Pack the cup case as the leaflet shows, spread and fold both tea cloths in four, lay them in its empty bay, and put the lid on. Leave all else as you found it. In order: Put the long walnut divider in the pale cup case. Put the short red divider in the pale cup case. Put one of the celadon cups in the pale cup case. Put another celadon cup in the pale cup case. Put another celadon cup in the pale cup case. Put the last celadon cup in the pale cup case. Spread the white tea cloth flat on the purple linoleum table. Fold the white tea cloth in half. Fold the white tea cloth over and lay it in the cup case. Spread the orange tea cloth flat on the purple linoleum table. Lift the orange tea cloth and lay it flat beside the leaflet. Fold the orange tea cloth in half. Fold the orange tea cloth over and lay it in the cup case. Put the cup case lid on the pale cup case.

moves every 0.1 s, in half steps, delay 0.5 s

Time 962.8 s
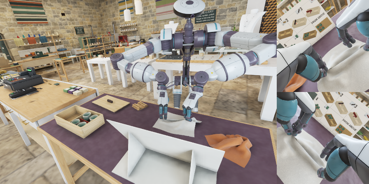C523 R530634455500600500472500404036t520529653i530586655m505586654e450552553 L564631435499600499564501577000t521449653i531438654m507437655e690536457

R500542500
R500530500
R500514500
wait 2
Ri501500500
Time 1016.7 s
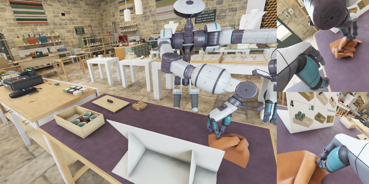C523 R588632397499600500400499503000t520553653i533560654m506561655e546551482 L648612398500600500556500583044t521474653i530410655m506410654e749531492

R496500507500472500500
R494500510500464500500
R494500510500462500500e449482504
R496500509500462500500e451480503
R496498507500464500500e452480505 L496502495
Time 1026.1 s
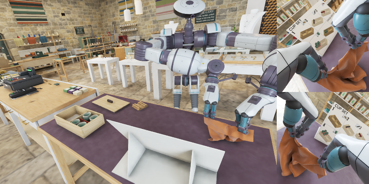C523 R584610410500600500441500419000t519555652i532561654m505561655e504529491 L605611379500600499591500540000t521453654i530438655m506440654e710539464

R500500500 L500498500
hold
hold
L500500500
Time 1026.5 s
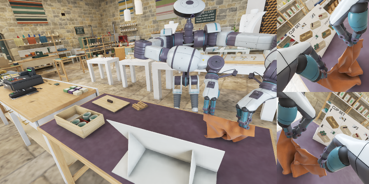C523 R584607411500600499440500420000t519555652i532561654m505561655e504527492 L607607380500600500593500537000t521453654i530438655m506440654e712538465

hold
hold
hold
R505474519500496500500 L512474522500492500500
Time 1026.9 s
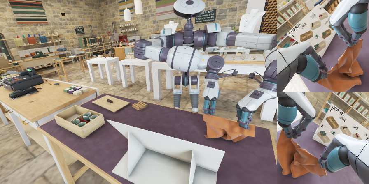C523 R584607411500600500441500420000t519555652i532561654m505561655e504526492 L607607380500600500593500537000t521453654i530438655m506440654e712538465

R511448539500494500500 L526448543500486500500
R516428550500492500500e480458512 L536428555500484500500
R517432555502492499500e484458511 L535430559500484500500
R516434550502492501500e486458510 L534434557500482500500
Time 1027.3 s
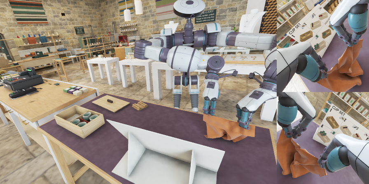C523 R584607411500600500441500420000t519555652i532561654m505561655e504527492 L607607380500600500593500537000t521453654i530438655m506440654e712538465

R513438546502492501500e488462509 L533436553502482501500
R516442550502492499500e488464509 L534442557502484501500e555464541
R519448555502492499500 L536448563502484499500
R523462562500492500500 L539460574502484499500
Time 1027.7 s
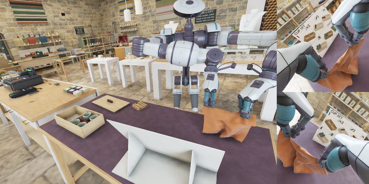C523 R586597418500600499444499417000t519555652i532561654m505561655e501522493 L612597388500600500589500545000t521453654i530438655m506440654e721532469

R527478569501490502500 L541478582502486499500
R530496571502488501500e501490502 L544496583502488499500
R532504570502488499500e504490501 L541506582502488499500
R532510570502488499500 L541510582502490499500
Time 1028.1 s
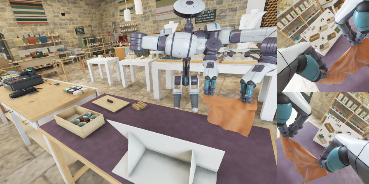C523 R589584428500600500449500414000t519555652i532561654m505561655e498514496 L619584400500600499583501556000t521453654i530438655m506440654e733525478

R531512566502490499500 L538512579502490499500
R520508542 L524506551
L510502520
hold
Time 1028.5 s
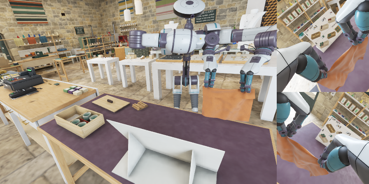C523 R595580442500600499456499410000t519555652i532561654m505561655e497511497 L628580416500600499577500564000t521453654i530438655m506440654e746523489

R497502497
hold
hold
L501498502
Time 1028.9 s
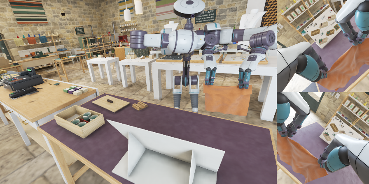C523 R600582453500600499461499408000t519555652i532561654m505561655e498511496 L635582429500600499573501568000t521453654i530438655m506440654e755524500

R501498502
hold
R500500500500498500500
hold
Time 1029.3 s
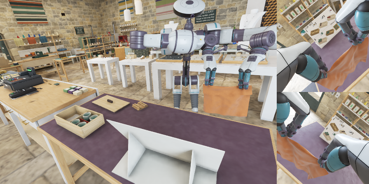C523 R600582453500600500460500408000t519555652i532561654m505561655e498511496 L634582429500600500573500568000t521453654i530438655m506440654e755524500

hold
hold
hold
hold
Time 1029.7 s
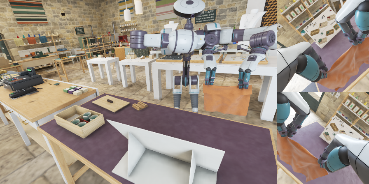C523 R600582453500600500461500408000t519555652i532561654m505561655e498511496 L634582429500600500573500568000t521453654i530438655m506440654e755524500

hold
hold
hold
hold
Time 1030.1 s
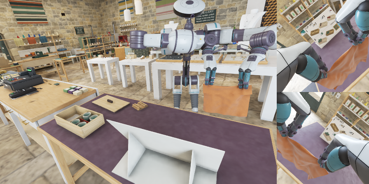C523 R600582453500600500461500408000t519555652i532561654m505561655e498511496 L634582429500600500573500568000t521453654i530438655m506440654e755524500

hold
hold
hold
hold
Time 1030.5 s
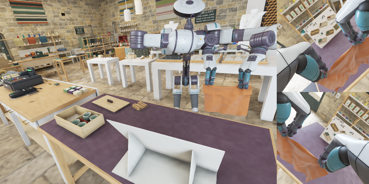C523 R600582453500600500461500408000t519555652i532561654m505561655e498511496 L634582429500600500573500568000t521453654i530438655m506440654e755524500

hold
hold
hold
hold
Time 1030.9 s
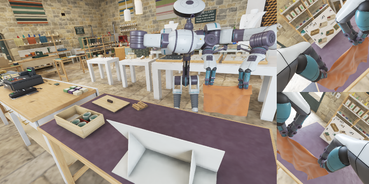C523 R600582453500600500461500408000t519555652i532561654m505561655e498511496 L634582429500600500573500568000t521453654i530438655m506440654e755524500

hold
hold
hold
hold
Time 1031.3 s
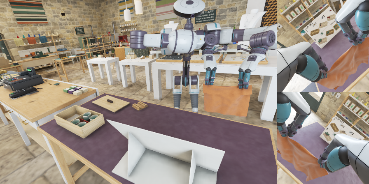C523 R600582453500600500461500408000t519555652i532561654m505561655e498511496 L634582429500600500573500568000t521453654i530438655m506440654e755524500

hold
hold
hold
hold
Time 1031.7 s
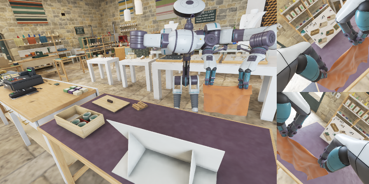C523 R600582453500600500461500408000t519555652i532561654m505561655e498511496 L634582429500600500573500568000t521453654i530438655m506440654e755524500

hold
hold
hold
hold
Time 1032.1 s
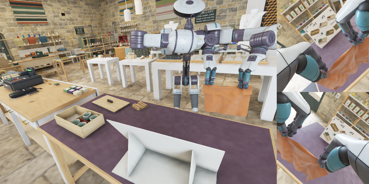C523 R600582453500600500461500408000t519555652i532561654m505561655e498511496 L634582429500600500573500568000t521453654i530438655m506440654e755524500

hold
hold
hold
hold
R488530480 L489530482
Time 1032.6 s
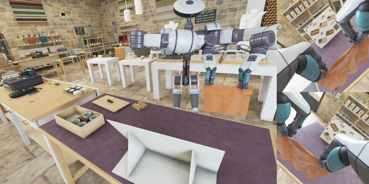C523 R600582453500600500461500408000t519555652i532561654m505561655e498511496 L634582429500600500573500568000t521453654i530438655m506440654e755524500

R475558461e486528502 L475558463e470508465
R462572444e481536505 L462572446
R455558435500500500500e478530510 L457558433
R451544428e475526513 L452546430
R449534427e475518515 L451534426
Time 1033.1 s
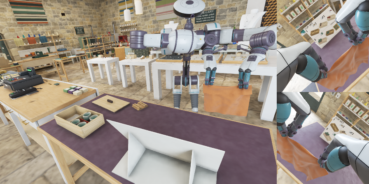C523 R600582453500600500461500408000t519555652i532561654m505561655e498511496 L634582429500600500573500568000t521453654i530438655m506440654e755524500

R449532427e477520513 L451532426
R448532425e480520512 L450532424
R451542426e486524508 L451542428
R452548430e489526505 L454548432
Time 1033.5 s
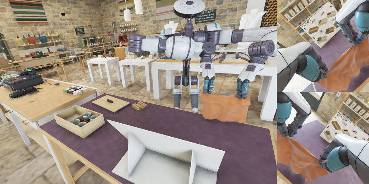C523 R594594444500600501461500408000t519555652i532561654m505561655e495517497 L628594419500600501573499568000t521453654i530438655m506440654e748526490

R458556437e494532502 L460556436
R459560441e498536501 L463560440
R461558440e502534499 L463560442
R461562442e504536499 L462564444
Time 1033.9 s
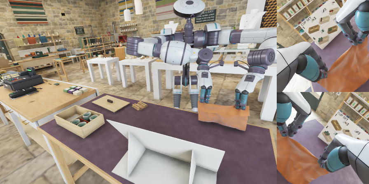C523 R583601429500600501461501408000t519555652i532561654m505561655e491521499 L617601405500600501573499568000t521453654i530438655m506440654e734528479

R461564442e505538496 L462566444
R462564444e506538498 L464562444
R469562455e510536497 L471562454
R479556468e510532497 L478556467
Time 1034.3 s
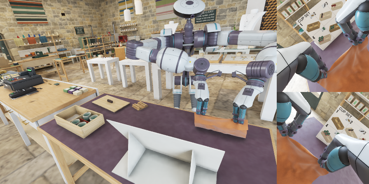C523 R574612416500600501461501408000t519555652i532561654m505561655e490527500 L608612391500600501574499568000t521453654i530438655m506440654e721533470

R493548489e508528498 L495550491
R506544509e504526499 L509542510
R514532519 L515532519
R514532521 L514530519498498501500
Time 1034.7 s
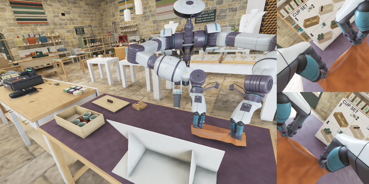C523 R566625404500600501461501408000t519555652i532561654m505561655e491534499 L600625380500600501574499568000t521453654i530438655m506440654e708540463

R508522512 L508522512
R503510503
L500502500
hold
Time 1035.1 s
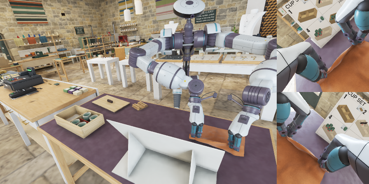C523 R564635401500600500461500408000t519555652i532561654m505561655e493540498 L598635377500600501574499568000t521453654i530438655m506440654e703546462

hold
hold
L501502498
hold
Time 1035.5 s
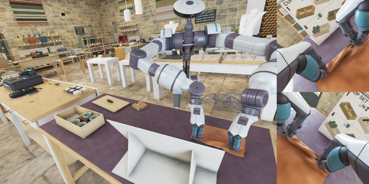C523 R566639404500600500461500408000t519555652i532561654m505561655e493543498 L600639380500600500573500568000t521453654i530438655m506440654e705548463

L500502500
L500502500
hold
hold
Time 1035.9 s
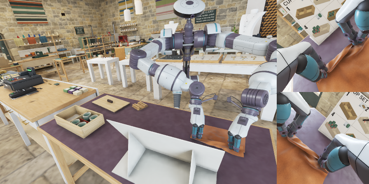C523 R566639404500600500461500408000t519555652i532561654m505561655e493543498 L600639380500600500573500568000t521453654i530438655m506440654e705548463

hold
R500508500498500501500 L500508500499500502500
R500514500494500502500 L501514502497500503500
R501516502t504515493i498489495m501495496 L501514502497500503500t503477491i499513494m500502497
R500510500t503506498i498496498m501498498 L502510499t501486496i499505498m500499500
Rt502494501i499506501m500506500 L501510496t500498499i499495500m500492501
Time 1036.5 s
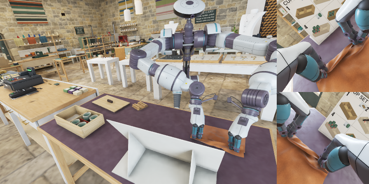C523 R566639404500600500461500408000t519555652i532561654m505561655e493543498 L600639380500600500573500568000t521453654i530438655m506440654e705548463

R497508497t502495501i499503500m500503499 Lt500497499i499497499m500495501
R495508495t503491502i499507501m500506500 L500510492t501501499i499493500m500491501
R494506493t504493502i499505500m500503500 L499510490t501499499i499497499m500497500
R494506493t504490502i499509500m500505500 L497510490t500502499i499494499m500495500
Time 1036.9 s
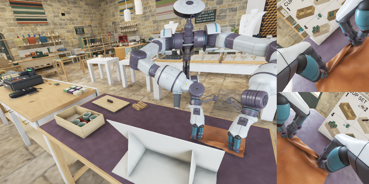C523 R566640404499600497461497408000t519555652i532562654m506562655e493544499 L600640380498600498573503568000t521453654i531437655m506439653e706549464

R494506493i499507500m500501500 L497510490m500498500
R492506494t503488501i499509500m500504500 L497510490t499504499i500493500m500495500
R494506493m500502500 L497510490i501497501m500497500
R494508493t501487500i500507500m500505500 L499508490t499506499i501496501m500494500
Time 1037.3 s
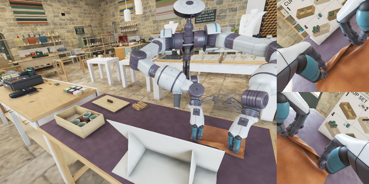C523 R565641404499600497461497408000t519551652i530565654m506567654e493545499 L600641379498600498573502568001t522453653i530431655m506432654e705549464

R496508495i501501501 L499508490t498505500
R495506495t500487500i501502500m500506500 L499508490t498508500i500495500m500494500
R495506497t499488501i501501500m500505500e502496499 L499508490m500497500
R495506497t499487501i500505500m500507500 L499508490t497509500i500493500m500494500
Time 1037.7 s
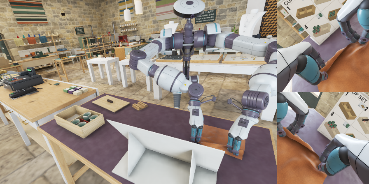C523 R564640403499600497461497408008t523544653i529574654m506571654e493544499 L599641378498600499573502568011t522458653i529425654m506428654e704549463

R495506495t498490501 L502508491i500496500m500496500
R495508495t498490500i500506500m500507500 L500508492t497510500i500495500m500494500
R495508495t498488500i500508500m500508500 L500508492t497513500i500493500m500493500
R495508495t497485500i500510500m500510500 L500508492t497516500i500490500m500490500
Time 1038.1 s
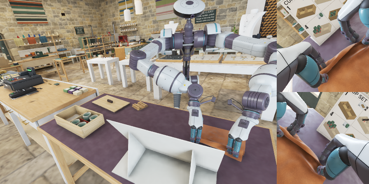C523 R563641401499600497461497408022t524534652i530578654m506576654e493545499 L599641376498600499573502568022t523464652i530422654m506421654e703550463

R493508496t497487500 L502508491t497515501
R493506496 L502508493i500494500
R493506496t497494500m500502500 L502508491t498508501i500499500
R489504491506500498500t497497500 L500506484505500495500t499502501
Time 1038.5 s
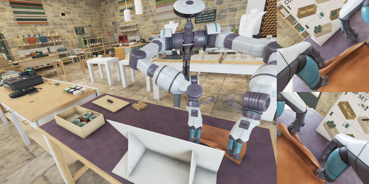C523 R562640401499600498461497408038t523526653i530584654m506584654e493544499 L598641375498600498573502568035t522471652i530416654m506416654e701550462

R483500484514500496500t497500500 L495504474509500489500t500493500i500503500m500501500
R474500474514500496500t497502501 L487502466508502492500t500485499i500506499m500503499
R471498469t498504501e505492496 L482502464505502495500t501480498i499508499m500504499e448498483
R471500469501500498500t501507500e503494497 L481502462m500504499
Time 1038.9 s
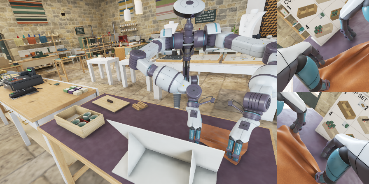C523 R561640400500600498461498408056t523516653i530592654m506592654e493544499 L597641374498600498573502568055t521482652i530407654m506407654e700550462

R473496470t501507500 L484498463t500494500m500503501
R482480480500500500500t502505500 L489482476t500501501i500500501
R494462491 L495464489m500502501
R499450498 L499450498t499511501i501493501m500496500
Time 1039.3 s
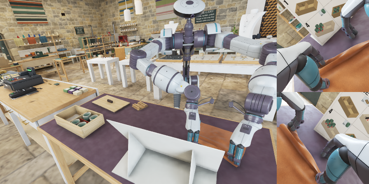C523 R557641396502600505461505408058t520515653i530593654m506593654e493543499 L596641369503600504573495568044t522474653i530412653m506409653e693550460

R501454502 L502450501t499511501i501492501m500494501
R501474504 L501472502
R500490500 L500490500
Lm500499500
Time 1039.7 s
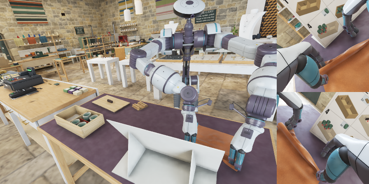C523 R552638391502600506461506408051t521522653i530593654m506593654e494542498 L593639363504600504573494568031t522466652i529415654m506413654e684551458

L499502498
hold
hold
hold
